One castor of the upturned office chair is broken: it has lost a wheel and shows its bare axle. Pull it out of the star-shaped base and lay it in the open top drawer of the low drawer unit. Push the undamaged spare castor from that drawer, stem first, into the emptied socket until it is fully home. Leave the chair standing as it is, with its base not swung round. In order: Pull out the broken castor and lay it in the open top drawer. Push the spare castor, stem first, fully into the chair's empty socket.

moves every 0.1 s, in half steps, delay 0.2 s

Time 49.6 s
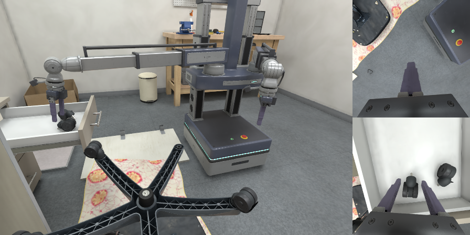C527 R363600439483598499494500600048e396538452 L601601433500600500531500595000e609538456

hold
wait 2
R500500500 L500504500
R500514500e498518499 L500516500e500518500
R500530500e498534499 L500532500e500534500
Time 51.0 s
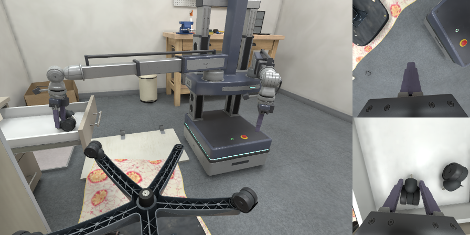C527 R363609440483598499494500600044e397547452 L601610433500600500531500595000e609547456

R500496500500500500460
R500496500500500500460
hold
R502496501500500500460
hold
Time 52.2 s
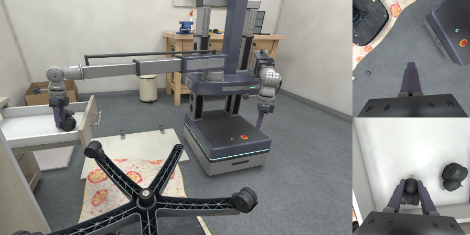C527 R363609440483599499494500600035e396547452 L601610433500600500531500595000e609547456

R502450501e502460499 L502454501e500460500
R502438501e504452499 L502442501e500452500
R500432500e506452500 L502436501e500452500
R502432499e504452499 L500436500e500452500
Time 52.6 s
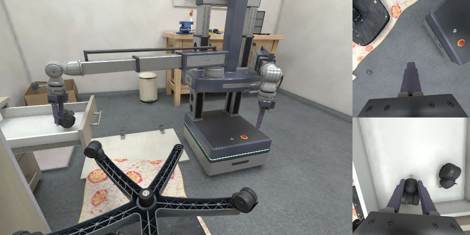C527 R363603440483598499494500600035e397543452 L601604433500600500531500595000e609543456

R502434501e502452499 L500438500e500452500
R502434501e502452501 L502436501e500452500
R500436500e500452500 L502438501e500452500
R500436500e500452500 L502438499e500452500
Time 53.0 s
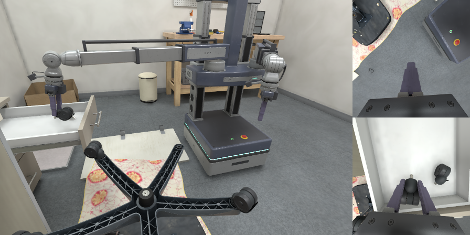C527 R363592440482598498494500600035e397530452 L601593433500600500531500595000e609530456

R502442501e498452499 L501446498e500452500
R502456501e496460499 L500458500e500460500
hold
hold
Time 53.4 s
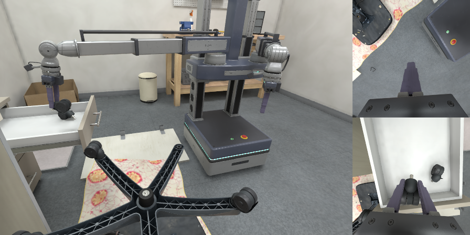C527 R363582440483598499494500600035e397520452 L601583432500600500531500595000e609520456

hold
hold
R504494499
R523494492499500498500
R548496484496502493500
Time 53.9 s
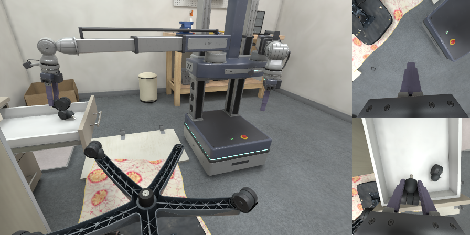C527 R363582440483599499494500600035e397520452 L601583433500600500531500595000e609520456

R582498472493506488500
R602498465491506485500
R618496461490506483500
R617496463491506481500
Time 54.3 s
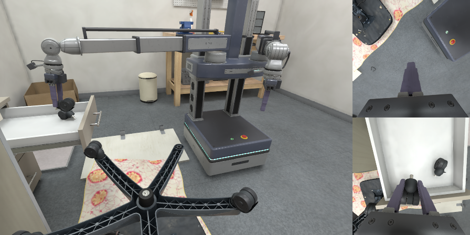C527 R374583436488599496496504600034e406520450 L601583433500600500531500595000e609520456

R617494463491508481500 L502498501
R617494465492506481500
R616492467493506480500
R618492467495506480500
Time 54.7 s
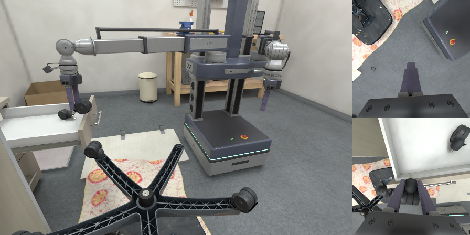C527 R398583428500599490502510599034e421520448 L601583433500600500531500595000e609520456

R618490469495506480500
R620488470495504480500
R619488472495504480500
R619486474497504479500
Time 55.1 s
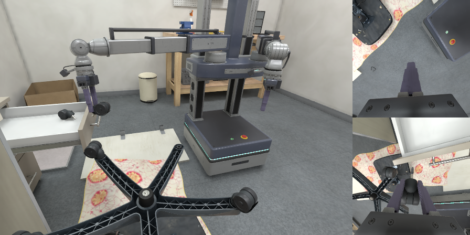C527 R421582422513598486507513599034e436520445 L601583433500600500531500595000e609520456

R618486475499504479500
R618484477499502479500
R620482478499502479500
R621482480500502477500
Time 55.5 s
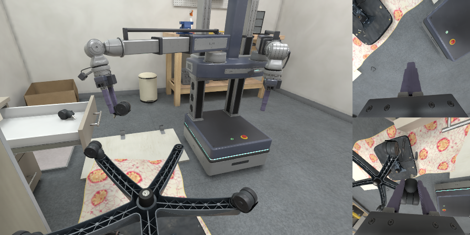C527 R445580417526595484512513598034e450520443 L601583433500600500531500595000e609520456

R620480484502502478500
R620480486504500478500
R621478489504500478500
R620476491504500478500
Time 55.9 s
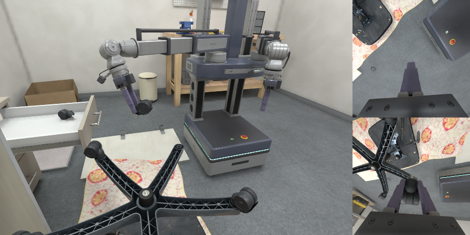C527 R469577413540590484515511598034e464520440 L601583433500600500531500595000e609520456

R620476492506500479500
R615476495508498479500
R598478497507498483500
R570482500506500487500
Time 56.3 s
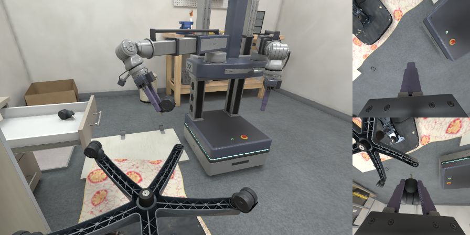C527 R493573412552584488516505599034e479520438 L601583433500600500531500595000e609520456

R539488500502500492500
hold
hold
hold
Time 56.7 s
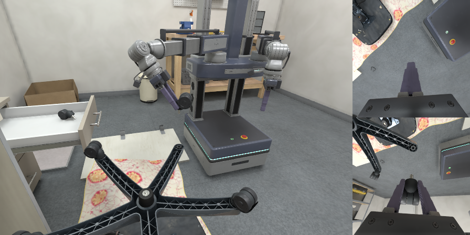C527 R506571412559581490516500599034e485520437 L601583433500600500531500595000e609520456

hold
hold
R502504501e500506500 L502504501e500506500
R502514501e500518500 L502516501e500518500
R502530501e500532500 L502532501e500532500
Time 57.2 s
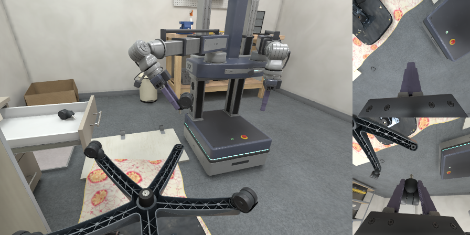C527 R506571411559580490516500599035e485520437 L601583433500600500531500595000e609520456

R500542500e500542500 L502544501e500542500
R500554500e504548499 L500556500e500548500
R502560501e507548498 L500560500e500548500
R502558501e506548500 L500560500e500548500
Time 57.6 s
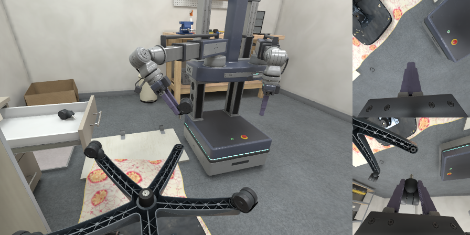C527 R505579411558581490516500599035e485528437 L601591433500600500531500595000e609528456

R501552502e502548501 L502558501e502548501
R499552502e500548500 L502560501e502548501
R502552501e500548500 L502558501e502548501
R502552501e501548498 L502558501e500548500
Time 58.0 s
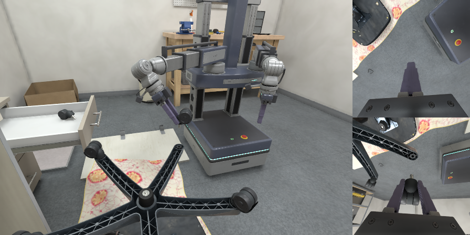C527 R506590412557582491516500599034e485538437 L601601433500600500531500595000e609538456

R502552501e501548498 L502558501e500548500
R500552500e500548500 L500560500e500548500
R500552500e501548498 L500560500e500548500
R500552500e500548500 L500558500e500548500
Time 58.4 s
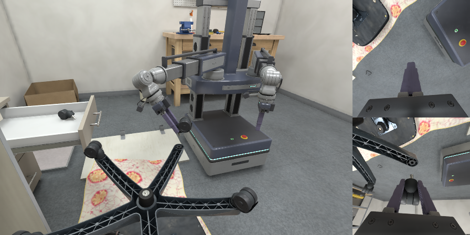C527 R506599411557582491516500599035e485548437 L601611433500600500531500595000e609548456

R501544502e496548501 L502552501e502548501
R502532501e494542500 L502540501e502542501
R500516500e496524499 L502522501e500524500
R500502500
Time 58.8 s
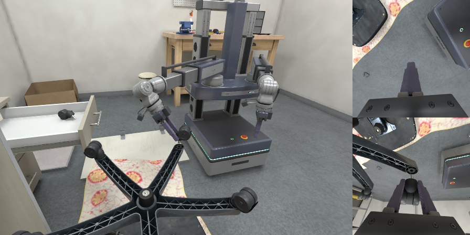C527 R506609412559581490516500599034e485558437 L601621432500600500531500595000e609558456

hold
hold
hold
hold
hold
